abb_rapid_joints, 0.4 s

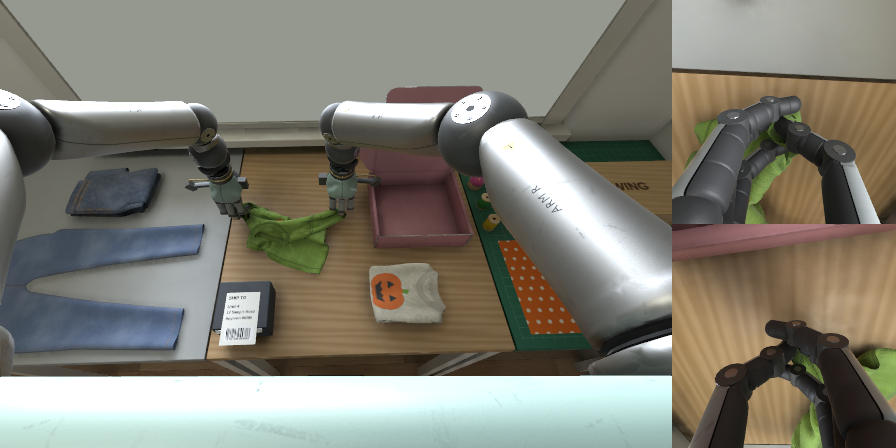R joints 84 -5 -126 48 -57 15 -29, 633 -15 56, 6 0 -100, -100 1 -6, 0, tips 0 3 140, 23 -7 141, 0 17 150, -23 -7 140. L joints 87 29 -125 68 -52 8 -45, 623 273 52, 5 0 -100, 100 1 5, 0, tips 0 -1 141, 23 6 141, 0 -16 150, -23 5 141. Torso joints 796. Base. Head 0 57. Camera 127 1 748, 54 0 -84, 0 -100 0
T_ROB_R: MoveAbsJ [84.0,-5.5,-126.0,48.1,-56.6,14.7,-28.5], vmax, fine, tool0;
T_ROB_R: g_MoveTo 0.0;
T_ROB_R: Set_thumb [0.0,3.2,140.4];
T_ROB_R: Set_index [23.0,-7.2,141.3];
T_ROB_R: Set_middle [0.0,16.8,149.7];
T_ROB_R: Set_ring [-23.0,-7.4,140.4];
T_ROB_L: MoveAbsJ [87.5,28.6,-125.4,68.4,-52.3,8.3,-45.0], vmax, fine, tool0;
T_ROB_L: g_MoveTo 0.0;
T_ROB_L: Set_thumb [0.0,-0.7,140.8];
T_ROB_L: Set_index [23.0,5.9,141.4];
T_ROB_L: Set_middle [0.0,-16.2,149.6];
T_ROB_L: Set_ring [-23.0,5.5,141.4];
Set_torso [795.5];
Set_base [0.0,0.0,0.0];
Set_head [-0.1,57.2];

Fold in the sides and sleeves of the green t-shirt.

T_ROB_R: MoveAbsJ [78.1,-11.7,-128.1,30.3,-56.1,18.2,-36.0], vmax, fine, tool0;
T_ROB_R: g_MoveTo 0.4;
T_ROB_R: Set_thumb [0.0,16.8,131.4];
T_ROB_R: Set_middle [0.0,-8.2,139.9];
T_ROB_R: Set_ring [-23.0,-7.7,140.2];
T_ROB_L: MoveAbsJ [84.3,24.2,-125.9,58.8,-49.5,10.3,-47.5], vmax, fine, tool0;
T_ROB_L: Set_thumb [0.0,-14.8,131.7];
T_ROB_L: Set_index [23.0,6.5,140.9];
T_ROB_L: Set_middle [0.0,8.3,139.9];
T_ROB_L: Set_ring [-23.0,6.3,140.9];
Set_base [-0.1,0.1,0.0];
